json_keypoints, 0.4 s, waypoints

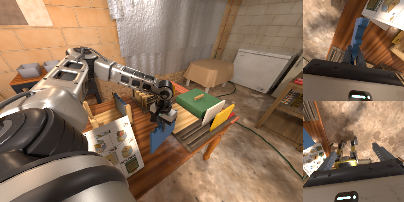R 351 -195 551, 0 0 -100, 0 -100 0, 110. L 383 286 233, 0 0 -100, -9 100 0, 14. Base. Head 46 35. Camera 99 64 646, 57 58 -58, 72 -70 0
{"right": {"points": [350.5, -195.1, 670.7, 350.8, -130.1, 550.7, 350.8, -260.1, 550.7]}, "left": {"points": [382.9, 286.1, 352.9, 381.8, 302.9, 232.9, 384.8, 269.2, 232.9]}, "base": [0.0, 0.0, 0.000], "head": [0.801, 0.619]}

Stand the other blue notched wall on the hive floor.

{"right": {"points": [352.6, -196.5, 669.7, 352.6, -131.4, 549.8, 352.6, -261.4, 549.6]}, "left": {"points": [385.2, 284.9, 353.1, 384.6, 295.0, 233.1, 386.3, 275.0, 233.0]}, "base": [-23.8, -0.1, 0.027], "head": [0.800, 0.619]}
